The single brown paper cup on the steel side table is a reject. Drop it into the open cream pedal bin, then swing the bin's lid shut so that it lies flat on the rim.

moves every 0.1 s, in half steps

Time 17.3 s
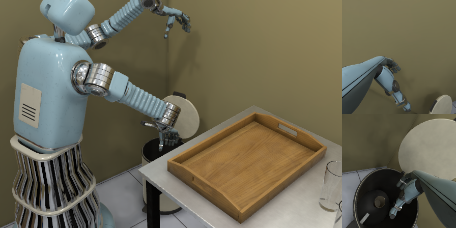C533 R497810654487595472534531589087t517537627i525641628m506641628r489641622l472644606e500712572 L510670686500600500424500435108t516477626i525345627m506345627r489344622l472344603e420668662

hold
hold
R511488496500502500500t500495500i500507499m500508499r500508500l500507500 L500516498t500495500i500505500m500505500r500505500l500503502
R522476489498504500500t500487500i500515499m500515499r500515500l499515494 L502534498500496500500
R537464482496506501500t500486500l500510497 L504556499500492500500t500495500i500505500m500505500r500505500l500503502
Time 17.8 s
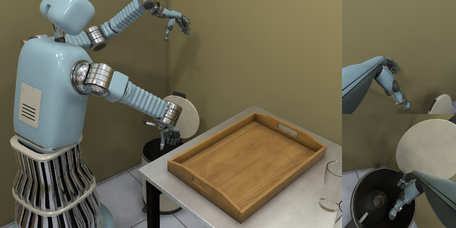C533 R499808653487595472536531588099t517533627i525648627m506648627r489649623l472652605e502710571 L510674686500600500424500434108t516473626i525349627m506349627r489348622l472347605e419670662

R550454477496508499500i500507500m500507500l500502499 L506572499500490500500t500499500i500501500m500501500r500504500l500502501
R560446473496510499500t499493498l501499501 L505590497500490500500t500496501i500503501m500502501
R563444470494510499500 L507598496500488500500t500497500i500502500m500503500
R569452469494510499500 L505600497500486500500t500497500i500503500m500502500
R577462466494512499500t500501500 L505602497500488500500i500499500m500499500
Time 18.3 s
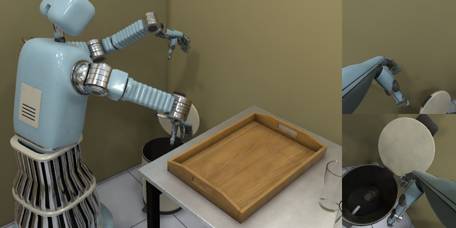C533 R516794645485594469544535583108t516522626i525655627m507655627r489656622l472656603e511698564 L512698686500600500432500426099t516469627i525353628m506352627r489352622l472349606e418685659

R584478462492514500500 L507602496500488500500t500501500i500500499m500501500
R588496459492514500500 L508602498500486500500m500501500
R589510459494514499500 L506602499500486500500i500501500e497538478
R590516461494514499500 L505600497500488500500e499532478
R584516462494514499500 L505596497502490500500
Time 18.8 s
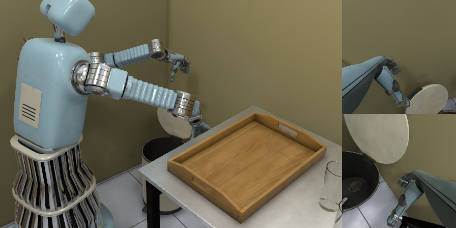C533 R540794634480591465554540574108t516523626i525655627m507655627r489656622l472656603e514693561 L514727685500600500442499419100t516470627i525353627m506353627r489352622l472349606e418697652

R573514466494512499500 L505592495502492500500
R554512474495508497500 L501582496500494500500
R536506484497506496500 L499570496500496498500
R519502492 L497562496
L497556495500500500500
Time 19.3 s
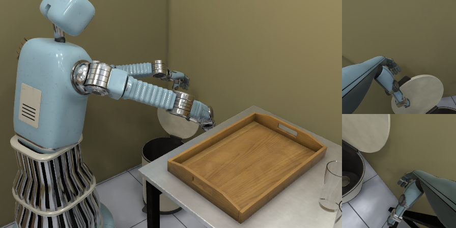C533 R553796627478590463560542568108t516523626i525655627m507655627r489656622l472656603e513695564 L515749684500600500446500416100t516470627i525353628m506353627r489352622l472349606e418704645

L495548497
L497534496
L498518498
hold
hold
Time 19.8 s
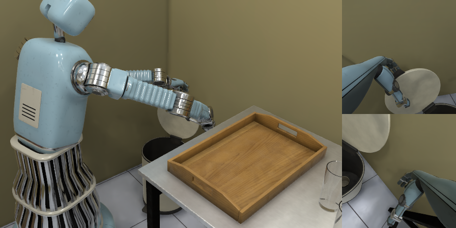C533 R553796628478590463560542568108t516523626i525655627m507655627r489656622l472656603e513695564 L514757683500600500446500416100t516470627i525353628m506353627r489352622l472349606e418706643

hold
hold
L497500496504502497500
L494500489509506496500
L484502471515510493500
L473508448516514490500e444550504
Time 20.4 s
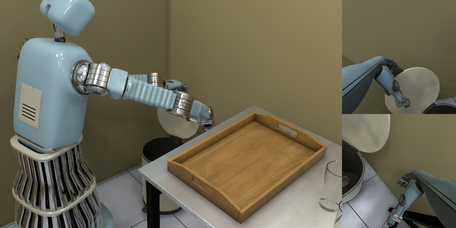C533 R553796627478590463560542568108t516523626i525655627m507655627r489656622l472656603e513695564 L512758679504600508442509419100t516470627i525353628m506353627r489352622l472349606e413711643

L463516432517514492500e438552499
L457524421515512495500e442552488
L456534417513512495500
L456542417513512495500
L458552417514512497500
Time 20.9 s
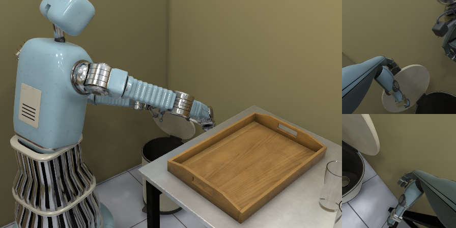C533 R553796627478590463560542568108t516523626i525655627m507655627r489656622l472656603e513695564 L501766659513597522434525429100t516470627i525352627m506353627r489352622l472349606e396725640

L458560419514510497500e459536468
L462566424516512497500
L465570432516512497500
L471574441514510497500
L475576448514510497500
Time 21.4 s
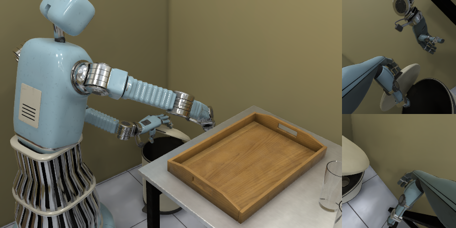C533 R553796628478590463560542568108t516523626i525655627m507655627r489656622l472656603e513695564 L492784641519592535428537441100t516470627i525353628m506353627r489352622l472349606e387734629

L481572457512510498500e501510467
L487568466512508498500e512504469
L492560473510508498500
L491554477508506500500t500499500
L492548481504504501500e526496470
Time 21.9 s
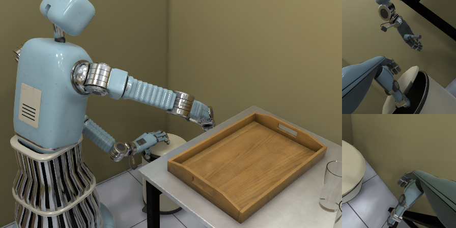C533 R553796628478590463560542568108t516523626i525655627m507655627r489656622l472656603e513695564 L488802632524587543425545451100t516470627i525353628m506353627r489352622l472349606e390736619

L492544483502502500500e533492473
L494536489502500500500
L496530491
L496518493
hold
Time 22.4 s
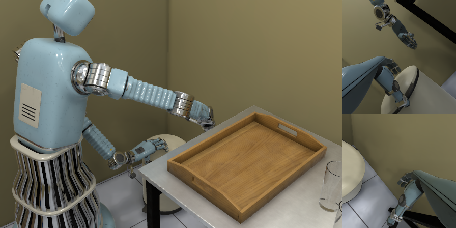C533 R553796628478590463560542568108t516523626i525655627m507655627r489656622l472656603e513695564 L487809630524586544425546452100t516469627i525353628m506353627r489352622l472349606e397734611

hold
hold
L494496491t500507500i500492500m500492500r500493500l500495497
L490490480
L486476472496500501500r500494500
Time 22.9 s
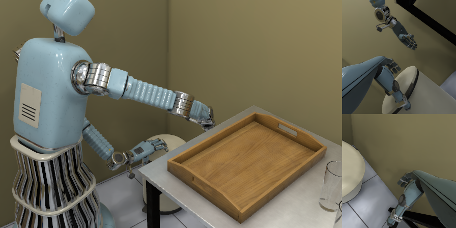C533 R553796628478590463560542568108t516523626i525655627m507655627r489656622l472656603e513695564 L486808627524587543425545452108t516475627i525345628m506346628r489346623l472344603e395735612

L484458473493502504500t500503500
L488438484489500506500r500499500
L496426493487500507500e462502551
L499426496487500507500e473496545
L499434496489500506500e480496533
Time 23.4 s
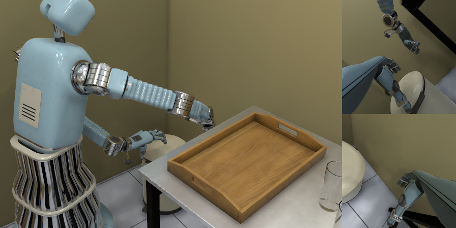C533 R553796628478590463560542568108t516523626i525655627m507655627r489656622l472656603e513695564 L483790623518593533422534447108t516477627i525345628m506345628r489344623l472344603e383737624

L499450496493500504500e488496521
L500466498494500501500
L500482500
L500496500500500500500
hold
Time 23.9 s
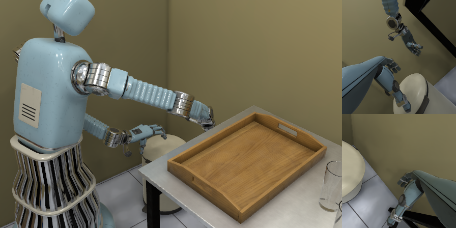C533 R553796628478590463560542568108t516523626i525655627m507655627r489656622l472656603e513695564 L483784623517594530422531446108t516477627i525345628m506345628r489344623l472344603e382736627

hold
hold
hold
hold
hold
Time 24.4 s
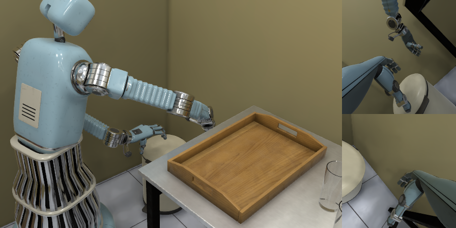C533 R553796628478590463560542568108t516523626i525655627m507655627r489656622l472656603e513695564 L483785622517594530422531446108t516477627i525345628m506345628r489344623l472344603e382736627

hold
hold
hold
hold
hold
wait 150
done
